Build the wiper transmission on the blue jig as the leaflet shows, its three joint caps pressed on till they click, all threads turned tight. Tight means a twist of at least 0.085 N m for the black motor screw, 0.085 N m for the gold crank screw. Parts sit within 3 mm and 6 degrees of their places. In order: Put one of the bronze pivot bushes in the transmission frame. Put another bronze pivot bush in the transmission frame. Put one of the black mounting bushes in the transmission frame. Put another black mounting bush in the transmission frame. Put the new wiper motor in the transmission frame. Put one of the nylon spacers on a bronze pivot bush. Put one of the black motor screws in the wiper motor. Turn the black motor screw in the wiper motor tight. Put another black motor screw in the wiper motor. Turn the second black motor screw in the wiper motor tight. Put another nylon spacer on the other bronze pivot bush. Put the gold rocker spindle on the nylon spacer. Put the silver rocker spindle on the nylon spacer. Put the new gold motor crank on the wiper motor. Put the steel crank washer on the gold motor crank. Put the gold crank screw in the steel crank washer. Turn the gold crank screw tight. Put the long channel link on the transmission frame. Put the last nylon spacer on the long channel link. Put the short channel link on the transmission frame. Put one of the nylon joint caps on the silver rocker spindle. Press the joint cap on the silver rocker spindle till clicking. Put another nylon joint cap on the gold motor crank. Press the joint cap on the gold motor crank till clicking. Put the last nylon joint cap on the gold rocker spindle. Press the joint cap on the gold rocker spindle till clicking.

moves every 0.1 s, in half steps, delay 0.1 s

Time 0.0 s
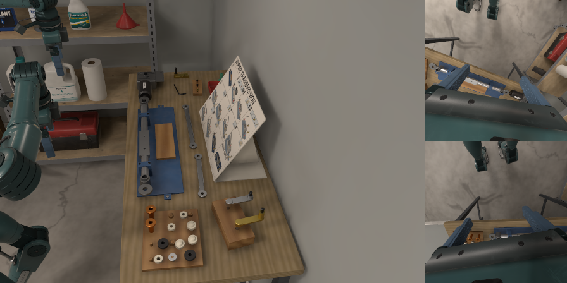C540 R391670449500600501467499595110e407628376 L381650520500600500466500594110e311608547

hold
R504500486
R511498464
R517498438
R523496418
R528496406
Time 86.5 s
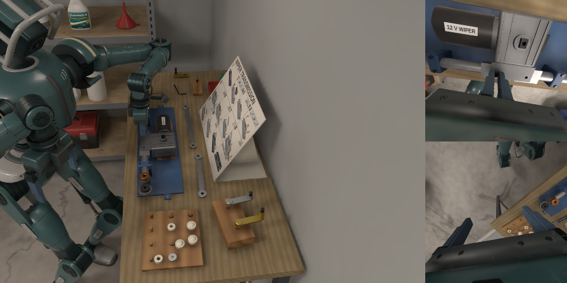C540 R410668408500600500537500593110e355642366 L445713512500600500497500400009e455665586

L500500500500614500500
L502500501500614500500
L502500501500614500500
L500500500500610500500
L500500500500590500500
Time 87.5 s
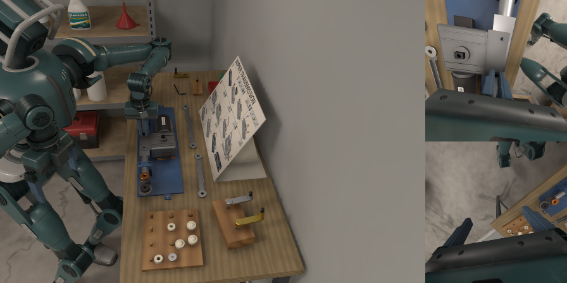C540 R410668408500600500537500593110e355642366 L445713512500600500400500493009e455664586

L500500500500500500510
L500500500500500500508
hold
hold
L501500498500474500500
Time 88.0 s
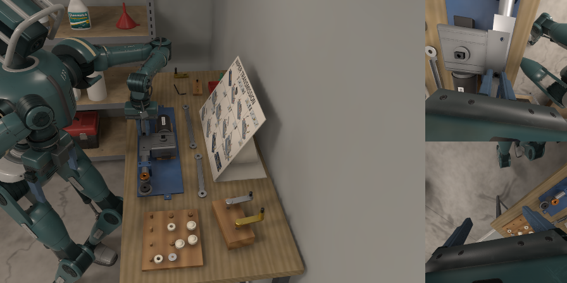C540 R410668408500600500537500593110e355642366 L445713512500600500400500493017e455664586

L501500498500430500500
L500500500500398500500
L500500500500388500500
L500500500500386500500
L500500500500386500500e500492500
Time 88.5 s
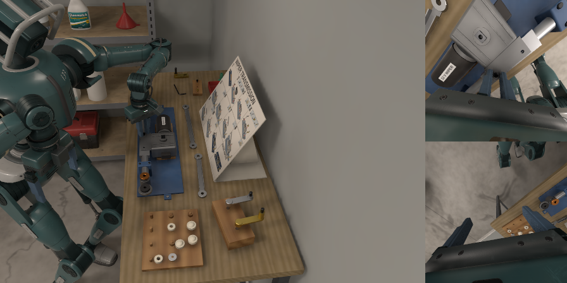C540 R410668408500600500537500593110e355642366 L445713512499600500433499426017e455665586

L500500500500386500500
L500498500500386500500
L500500500502386501500
L500500500502386501500
L500500500500386500500
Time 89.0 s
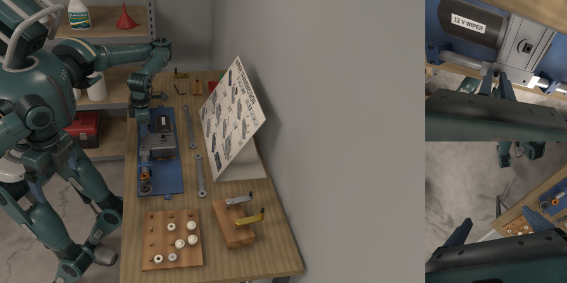C540 R410668408500600500537500593110e355642366 L445713512499600500533500406017e455664586

L500500500501386498500
L500500500501386498500
L500500500500386500500e500496504
L500500500500386500500
L500500500500386500500
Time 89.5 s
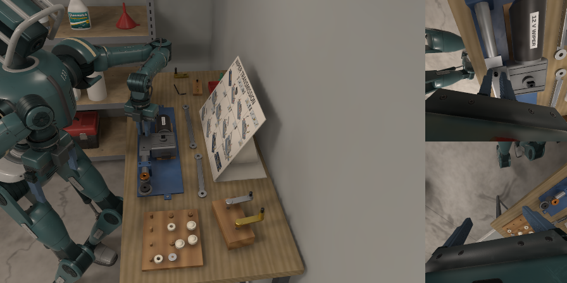C540 R410668408500600500537500593110e355642366 L445713512500600500599500483017e455665586

L500500500500386500500
L502500501500386500500
L500500500500386500500
L500500500500386500500e500496500
L500500500500386500500
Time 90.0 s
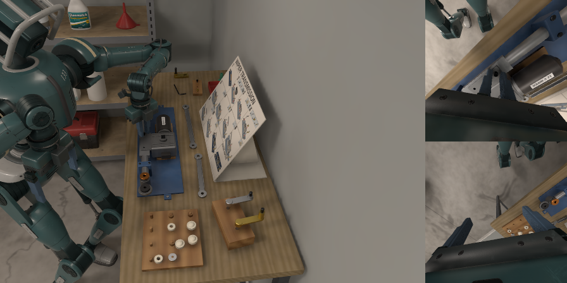C540 R410668408500600500537500593110e355642366 L445713512500600500570500571017e455666586

L500500500500386500500
L500500500500386500500
L500500500500386500500
L500500500500386500500e500496500
L500500500500388500500
